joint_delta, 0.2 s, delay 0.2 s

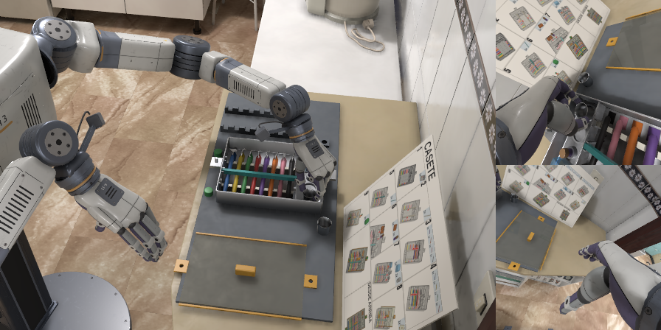R joints 94 48 -68 131 -108 101 -103, 450 -150 268, 0 0 -100, 100 0 0, 96, tips 15 -12 123, 21 106 124, 4 106 125, -13 107 122, -28 104 102. L joints 61 43 -57 75 73 -57 -6, 685 259 51, 1 -5 -100, -87 49 -3, 16, tips 16 -25 124, 15 -68 125, 6 -45 63, -10 -42 56, -22 -42 51. Torso joints 687. Base. Camera 840 -688 1078, -22 67 -71, 94 33 2

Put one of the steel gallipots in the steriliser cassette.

L505496491509471494531485t501492499i501507499m500500500r500500500l501500500
